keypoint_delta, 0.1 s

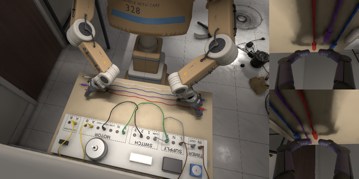R -304 870 455, -54 81 22, -37 0 -93, 21, tips 0 -19 130, 0 18 131. L 329 870 322, 57 82 -9, 16 0 99, 21, tips 0 19 130, 0 -19 131. Base. Camera 890, -3 89 45, 100 4 0

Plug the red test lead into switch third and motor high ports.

R505519498494494506490494497t500500500i500500500 L496519502508494493509494502t500501500i500500500 B500500500
